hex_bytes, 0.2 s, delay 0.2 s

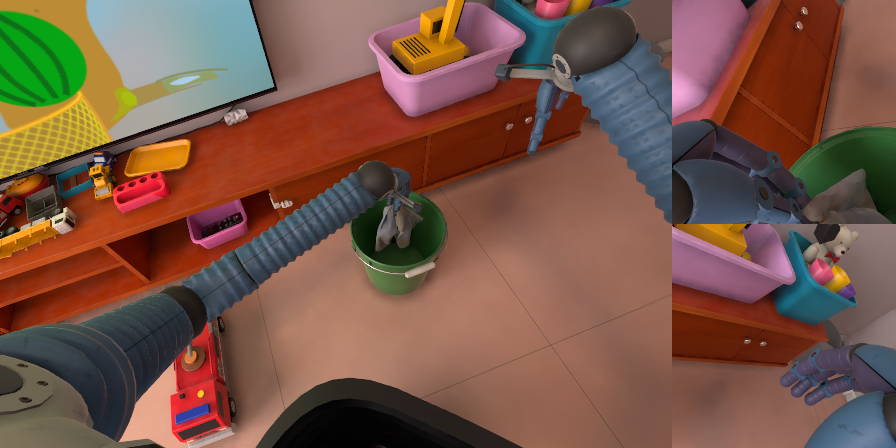R 324 499 550, 0 100 0, 44 0 90, 116, tips 15 -27 139, 23 111 142, 6 111 142, -11 112 137. L 73 802 618, 2 100 3, -45 4 -89, 0, tips 13 -33 144, 24 -43 143, 6 -46 143, -10 -42 138. Camera 1159, -10 81 58, 99 12 0

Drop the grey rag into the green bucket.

8018008008008008000008008008008008008008008008008008008007FB7FF869800800800FFF800800800800800800800800800800800800
